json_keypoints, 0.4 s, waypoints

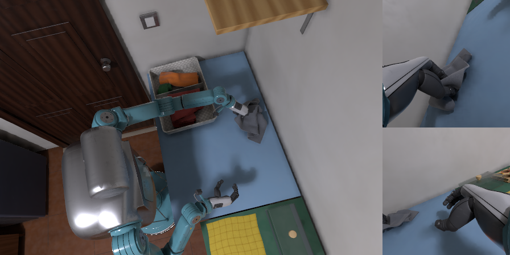R 498 -145 952, 55 67 -50, 77 -64 0, 44, tips 15 17 124, 21 77 125, 4 76 125. L 722 191 862, 22 4 -98, -76 64 -14, 4, tips 14 -31 125, 21 -50 126, 6 -50 126. Base. Camera 367 -256 2044, 5 37 -93, 95 -32 -7
{"right": {"points": [431.9, -224.4, 1011.6, 473.7, -123.9, 951.7, 523.2, -165.2, 951.5], "thumb": [15.3, 17.1, 124.1], "index": [21.1, 76.6, 125.3], "middle": [4.2, 76.5, 125.2]}, "left": {"points": [696.1, 186.8, 978.7, 713.0, 199.0, 859.9, 730.9, 183.8, 863.3], "thumb": [14.4, -31.2, 124.9], "index": [21.3, -50.3, 125.6], "middle": [5.7, -49.6, 126.1]}, "base": [0.0, 0.0, 0.000]}

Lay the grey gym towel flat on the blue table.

{"right": {"points": [432.1, -224.6, 1011.4, 473.7, -124.0, 951.4, 523.4, -165.5, 951.3], "thumb": [15.4, 16.9, 124.1], "index": [21.1, 77.2, 125.3], "middle": [4.3, 76.5, 125.2]}, "left": {"points": [637.0, 136.2, 1119.0, 654.8, 132.8, 999.9, 671.7, 123.0, 1004.4], "thumb": [17.7, -61.5, 113.2], "index": [18.4, -30.3, 116.7], "middle": [5.1, -39.5, 120.5]}, "base": [0.2, 0.0, 0.000]}
